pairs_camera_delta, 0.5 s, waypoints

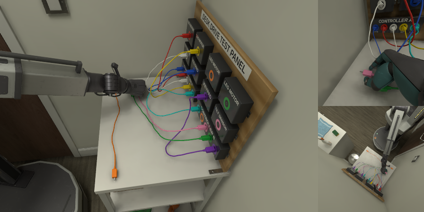R -111 -98 957, -14 4 99, 99 -4 15, 10, tips 16 27 122, 15 68 123, 6 36 87, -9 31 78, -18 32 70. Base. Camera 644, 2 -69 -72

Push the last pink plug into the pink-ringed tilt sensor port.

position x=+0 y=+2 z=+3 grip=-10 thumb thumb_x=+0 thumb_y=+9 thumb_z=+0 index index_x=+1 index_y=-8 index_z=-1 middle middle_x=+0 middle_y=+0 middle_z=+0 ring ring_x=+0 ring_y=-1 ring_z=-1 little little_x=+0 little_y=+0 little_z=+0 | base forward=+0 left=+0 turn_left=+0.0
